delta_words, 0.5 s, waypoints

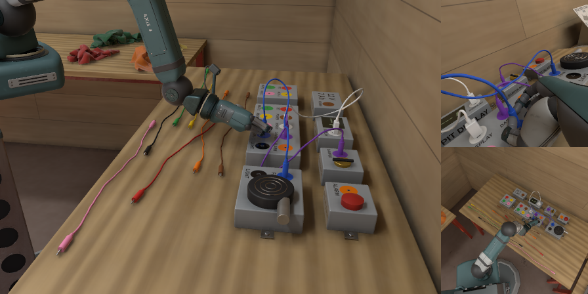R 115 416 905, 79 49 37, 43 0 -90, 0, tips 19 36 106, 19 58 107, 6 45 64. Base. Camera 481, 0 46 89, 100 0 0

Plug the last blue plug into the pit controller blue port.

R left 2 down 10 tipaway 0 close 1t503526482i505475480m500500500 B500500500
